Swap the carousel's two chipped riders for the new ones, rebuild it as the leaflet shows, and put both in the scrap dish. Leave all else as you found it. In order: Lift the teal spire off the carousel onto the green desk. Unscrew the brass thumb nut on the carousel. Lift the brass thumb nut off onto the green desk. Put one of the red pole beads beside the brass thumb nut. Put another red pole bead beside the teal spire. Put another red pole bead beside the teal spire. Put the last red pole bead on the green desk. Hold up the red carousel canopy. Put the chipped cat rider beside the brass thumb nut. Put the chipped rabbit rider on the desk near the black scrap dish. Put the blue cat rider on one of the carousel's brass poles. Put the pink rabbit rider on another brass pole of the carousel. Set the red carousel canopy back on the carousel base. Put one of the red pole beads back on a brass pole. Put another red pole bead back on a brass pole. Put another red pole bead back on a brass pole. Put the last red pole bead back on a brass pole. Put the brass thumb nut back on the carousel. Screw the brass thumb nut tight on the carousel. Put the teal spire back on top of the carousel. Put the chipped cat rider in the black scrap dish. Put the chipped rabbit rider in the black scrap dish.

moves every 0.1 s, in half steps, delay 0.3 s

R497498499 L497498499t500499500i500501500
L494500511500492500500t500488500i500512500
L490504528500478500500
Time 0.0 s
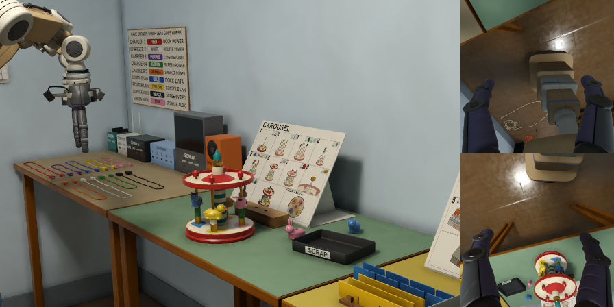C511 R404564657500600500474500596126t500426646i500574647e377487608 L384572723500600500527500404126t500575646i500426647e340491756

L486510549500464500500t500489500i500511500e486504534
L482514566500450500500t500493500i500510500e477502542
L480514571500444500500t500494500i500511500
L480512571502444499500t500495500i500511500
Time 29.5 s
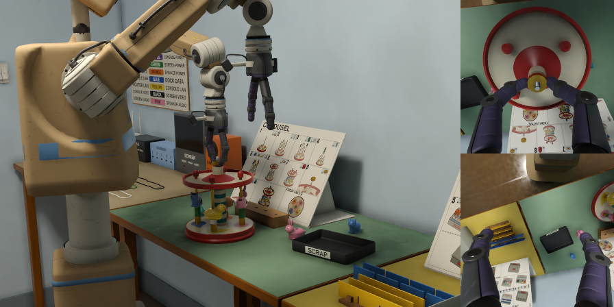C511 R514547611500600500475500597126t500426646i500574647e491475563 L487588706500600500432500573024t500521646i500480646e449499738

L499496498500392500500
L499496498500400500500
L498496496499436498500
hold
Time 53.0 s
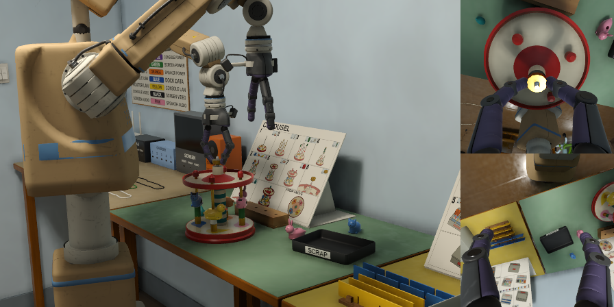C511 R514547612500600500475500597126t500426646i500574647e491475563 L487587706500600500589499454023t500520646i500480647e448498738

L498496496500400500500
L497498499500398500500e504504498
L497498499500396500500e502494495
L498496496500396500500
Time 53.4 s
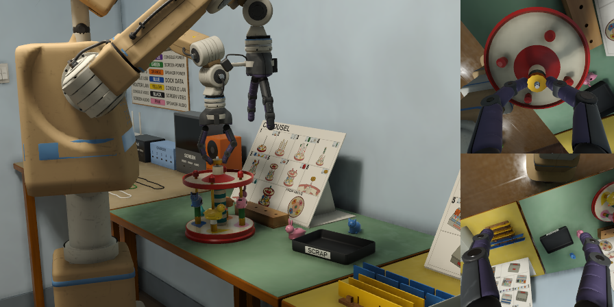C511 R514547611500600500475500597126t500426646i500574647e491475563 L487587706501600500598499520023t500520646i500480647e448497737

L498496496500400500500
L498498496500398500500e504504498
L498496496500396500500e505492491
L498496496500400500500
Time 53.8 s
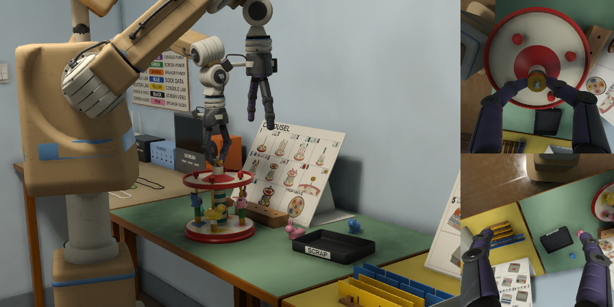C511 R514547611500600500475500597126t500426646i500574647e491475563 L487587706500600500547500588023t500520646i500480647e448498738

L498498496500398500500e503506501
L498498496500398500500e503498497
L499496498500404500500e500490496
L497496497499440498500
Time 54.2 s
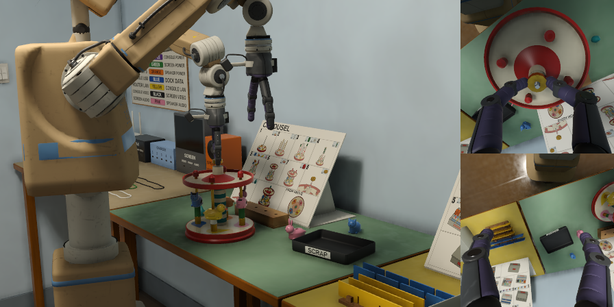C511 R514547611500600500475500597126t500426646i500574647e491475563 L487587706500600500471500596023t500520646i500480647e448498737

L497496497500480500500
L499496498500496500500
hold
hold
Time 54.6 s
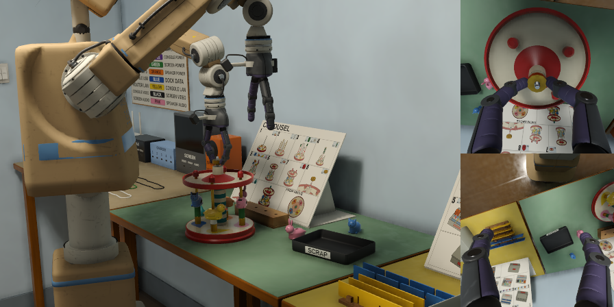C511 R514547611500600500475500597126t500426646i500574647e491475563 L487587706500600500432500573023t500520646i500480647e448497737

hold
L498494496
L498490496
L497490497
L497492497
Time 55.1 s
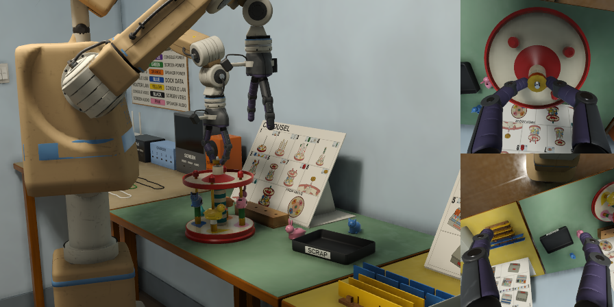C511 R514547611500600500475500597126t500426646i500574647e491475563 L487587706500600500431500573023t500520646i500480647e448497737

hold
L499496498
hold
L499494498
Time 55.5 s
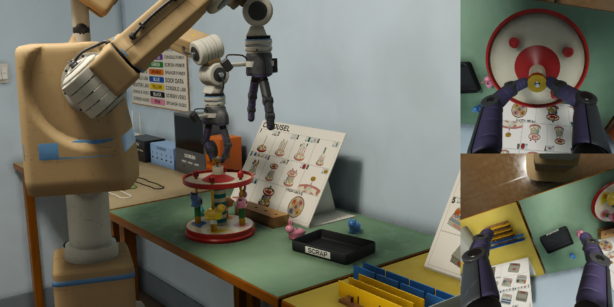C511 R514547611500600500475500597126t500426646i500574647e491475563 L487586706500600500431500573023t500520646i500480647e448496737

L497476497
L498452496
L501434491500490500500e490454482
L506428482500480500500e494446470
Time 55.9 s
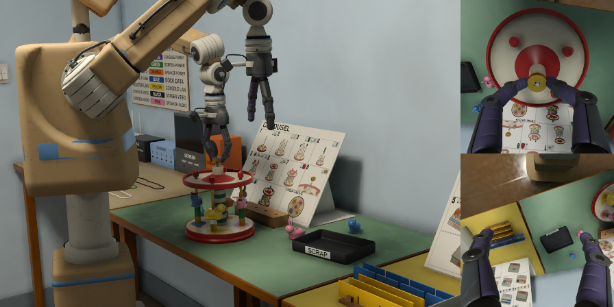C511 R514547611500600500475500597126t500426646i500574647e491475563 L487584706500600500431500573023t500520646i500480647e447495737

L517452463500478500500
L529486445501476502500
L539516427501472502500
L544534414500468500500
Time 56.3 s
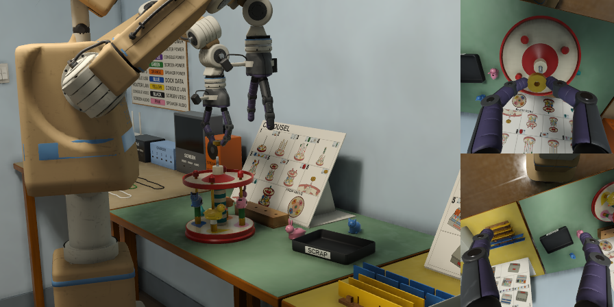C511 R514547611500600500475500597126t500426646i500574647e491475563 L489572702501600500423501564023t500520646i500480647e446486732

L545542412499466498500
L545544412499466498500
L541554422499468498500e548542423
L532568437499470498500
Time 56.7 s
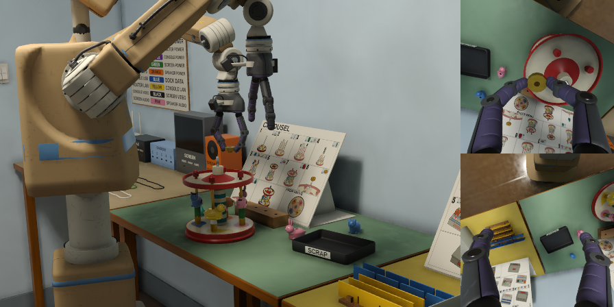C511 R514547611500600500475500597126t500426646i500574647e491475563 L499578685499600500410499545023t500520646i500480647e460491718

L520586459499482498500
L509598479
L501606493
L500610500
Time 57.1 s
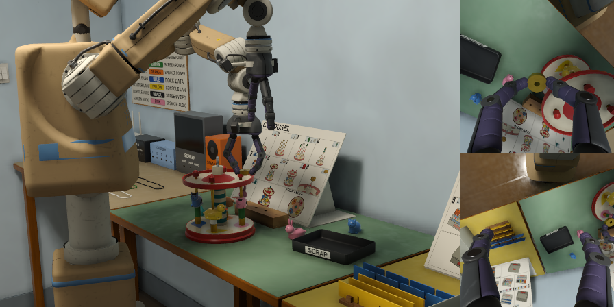C511 R514547611500600500475500597126t500426646i500574647e491475563 L506591672499600500403499526023t500520646i500480647e467499705

L499608503
L497608503
L496596502
L496582502
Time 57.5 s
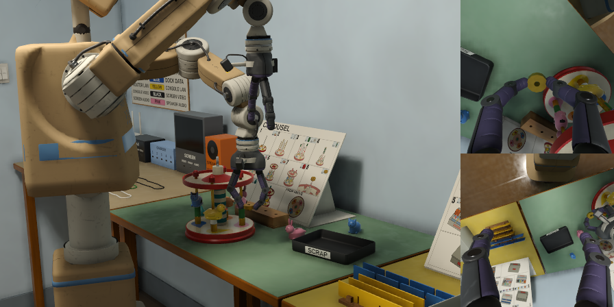C511 R514547611500600500475500597126t500426646i500574647e491475563 L507615670499600500403499525023t500520646i500480647e472515701

L496560502
L497534503
L499512503
L498502501
